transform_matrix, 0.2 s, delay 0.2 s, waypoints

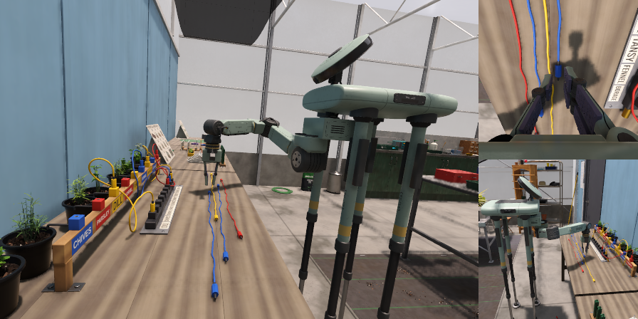R 624 -140 886, 0 -2 -100, 100 1 0, 19. Base. Camera 654 966 1174, -14 -98 -16, -99 13 8
matrix: -0.012 1.000 0.000 0.624 1.000 0.012 -0.024 -0.140 -0.024 -0.001 -1.000 0.886; gripper: 0.019
base: 0.000 0.000 0.000

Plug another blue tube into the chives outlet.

matrix: -0.003 1.000 0.001 0.627 1.000 0.003 -0.018 -0.103 -0.018 0.001 -1.000 0.851
